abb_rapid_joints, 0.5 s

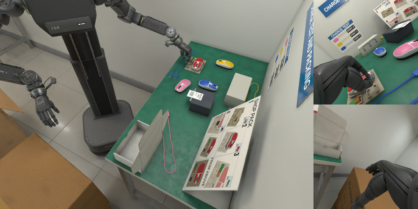R joints 36 62 -86 127 -20 -52 103, 413 -156 939, 30 25 -92, 95 5 32, 81, tips 13 -10 103, 18 89 104, 3 90 105, -11 90 102, -24 88 86. L joints -46 13 57 91 83 -27 -37, 124 620 867, 29 11 -95, -68 -68 -29, 5, tips 13 -27 104, 13 -51 106, 6 -38 52, -8 -35 47, -18 -35 42. Torso joints 856. Base. Camera 1045 151 1676, -60 17 -78, 28 96 -1
T_ROB_R: MoveAbsJ [35.9,62.1,-86.4,126.9,-20.3,-52.3,103.4], vmax, fine, tool0;
T_ROB_R: g_MoveTo 80.6;
T_ROB_R: Set_thumb [12.5,-10.4,103.3];
T_ROB_R: Set_index [17.7,89.1,104.2];
T_ROB_R: Set_middle [3.3,89.7,105.3];
T_ROB_R: Set_ring [-10.5,90.0,102.2];
T_ROB_R: Set_little [-23.7,87.9,85.7];
T_ROB_L: MoveAbsJ [-46.4,12.5,56.9,90.7,82.5,-27.3,-37.2], vmax, fine, tool0;
T_ROB_L: g_MoveTo 4.7;
T_ROB_L: Set_thumb [12.8,-27.1,104.5];
T_ROB_L: Set_index [13.0,-50.5,105.7];
T_ROB_L: Set_middle [5.6,-38.1,52.4];
T_ROB_L: Set_ring [-8.1,-35.5,47.1];
T_ROB_L: Set_little [-18.4,-35.0,42.5];
Set_torso [856.3];
Set_base [0.0,0.0,0.0];

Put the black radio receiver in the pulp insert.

T_ROB_R: Set_thumb [12.5,-10.3,103.3];
T_ROB_R: Set_index [17.8,89.0,104.3];
T_ROB_R: Set_middle [3.3,89.6,105.3];
T_ROB_R: Set_ring [-10.6,89.9,102.2];
T_ROB_L: MoveAbsJ [-44.9,12.6,58.3,87.1,85.0,-25.6,-39.8], vmax, fine, tool0;
T_ROB_L: g_MoveTo 0.0;
T_ROB_L: Set_thumb [13.7,-40.3,100.1];
T_ROB_L: Set_index [14.9,-37.3,101.0];
T_ROB_L: Set_middle [5.6,-37.6,53.0];
T_ROB_L: Set_ring [-8.2,-35.9,46.6];
T_ROB_L: Set_little [-18.0,-34.6,42.8];
